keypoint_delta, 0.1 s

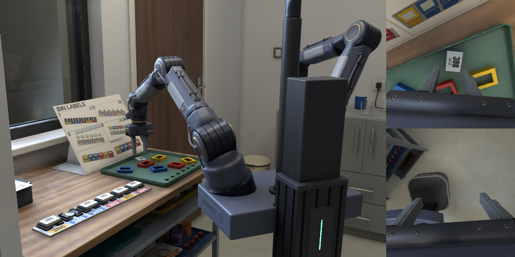R 434 300 1626, 0 100 0, 94 0 34, 110. L -230 472 1657, 0 100 -1, 83 0 55, 41. Base. Camera 523, 0 22 98, 100 0 0

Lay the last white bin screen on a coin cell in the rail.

R500500499 L500508509500499502500500502 B500500500
